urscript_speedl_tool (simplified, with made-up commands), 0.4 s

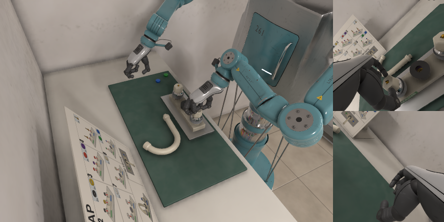R -103 587 806, 0 100 0, -83 0 -55, 24, tips 16 20 107, 16 74 108, 6 43 74. L 130 591 598, 1 100 0, 88 0 47, 21, tips 17 -22 107, 17 -71 108, 6 -45 62. Base. Camera 1480, 2 70 71, 100 -3 0

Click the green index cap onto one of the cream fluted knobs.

right: speedl(in_tool([0.000, 0.000, 0.000, 0.00, 0.00, 0.00]), a=5)
right: rq_move(191)
right: set_thumb([0.000, 0.000, 0.000])
right: set_index([0.000, 0.000, 0.000])
right: set_middle([0.000, 0.000, 0.000])
left: speedl(in_tool([-0.046, -0.091, -0.069, 0.00, 0.00, 0.23]), a=5)
left: rq_move(188)
left: set_thumb([-0.003, 0.004, 0.000])
left: set_index([-0.003, -0.009, 0.000])
left: set_middle([0.000, 0.001, 0.013])
set_base([0.000, 0.000, 0.000])
